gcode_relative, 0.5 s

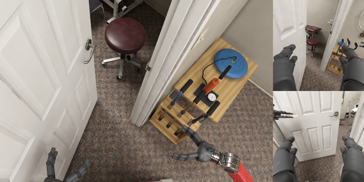R 425 -33 956, 46 87 -17, 88 -48 -9, 126, tips 18 -74 147, 18 74 147, -18 74 147, -18 -74 147. L 365 451 1024, 91 -36 -19, -34 -93 13, 126, tips 18 72 147, 18 -72 147, -18 -72 147, -18 72 147. Camera 257 316 1891, 41 -15 -90, -6 -99 14

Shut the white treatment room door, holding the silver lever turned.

T1 G91 G1 X1.7 Y-3.9 Z-9.2 A-1.1 B-0.7 C0.0 S126.1
T2 G91 G1 X32.9 Y-65.6 Z42.7 A-13.6 B6.9 C-23.1 S92.7
T2 M100 (thumb) 0.0 -12.7 0.3
T2 M100 (index) 0.0 17.6 0.4
T2 M100 (middle) 0.0 17.6 0.4
T2 M100 (ring) 0.0 -17.1 0.4
